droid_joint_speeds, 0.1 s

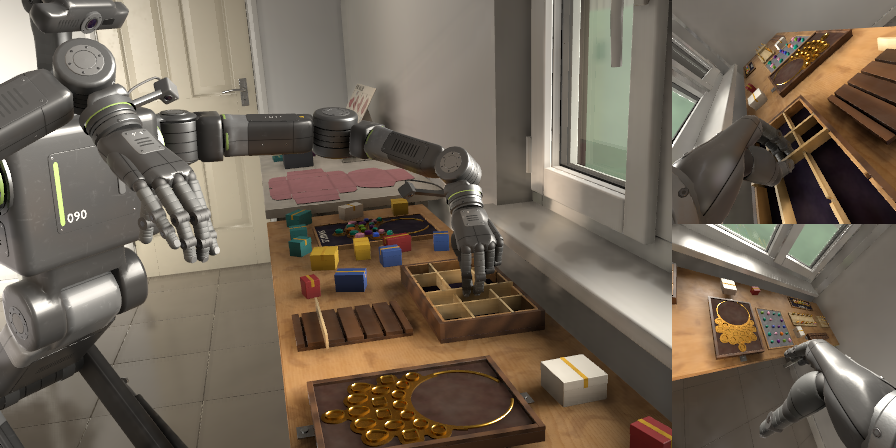R joints 103 40 -67 117 -112 101 -110, 487 -130 258, 0 0 -100, 100 0 0, 96, tips 15 -12 123, 21 106 124, 4 106 125, -13 107 122, -28 104 102. L joints 92 55 -96 62 128 -50 -59, 625 361 40, 7 -7 -100, -65 76 -9, 0, tips 16 -39 124, 24 -53 125, 6 -52 125, -10 -43 56, -22 -42 51. Torso joints 191. Base. Camera 1087 -566 466, -60 75 -28, 79 61 -8

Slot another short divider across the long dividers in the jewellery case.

[0.00, 0.00, 0.00, 0.00, 0.00, 0.00, 0.00, 0.00, 0.000, 0.000, 0.000, 0.000, 0.000, 0.000, 0.000, 0.000, 0.000, 0.000, 0.000, 0.000, 0.000, 0.000, 0.000, -0.05, -0.03, 0.03, -0.06, 0.02, 0.01, -0.05, 1.00, 0.000, 0.000, 0.000, 0.000, 0.000, 0.000, 0.000, 0.000, 0.000, 0.000, 0.000, 0.000, 0.000, 0.000, 0.000, 0.000, 0.000, 0.000, 0.00]
